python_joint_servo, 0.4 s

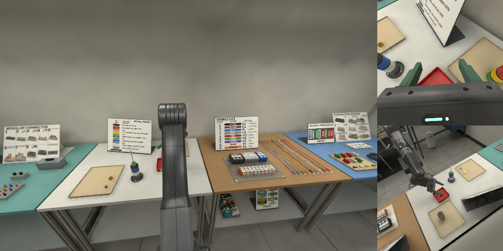R joints 1 48 64 56 48 94, 744 92 978, 46 61 -64, 80 -60 0, 78. Torso joints 455. Camera -76 -11 1528, 89 -11 -44, -12 -99 0
arm.servo_j([0.015, 0.845, 1.123, 0.977, 0.844, 1.645])
arm.gripper.move(0.078)
torso.move(0.455)

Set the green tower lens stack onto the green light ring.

arm.servo_j([0.083, 0.952, 0.927, 0.894, 0.801, 1.833])
